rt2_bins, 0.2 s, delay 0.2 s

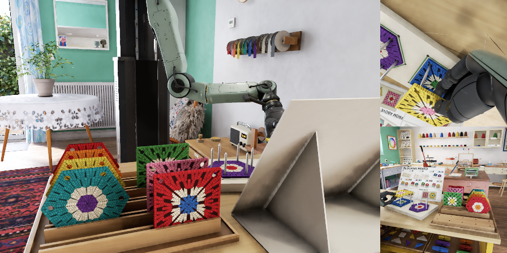R 597 202 99, 90 -43 -3, 0 7 -100, 1, tips 19 46 148, 31 65 151, 8 67 149, -13 51 67. Camera 1164 -453 304, -85 48 -20, 49 87 2

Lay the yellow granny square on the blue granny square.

0 127 127 127 128 128 128 255 128 128 128 128 128 128 128 128 128 128 128 128
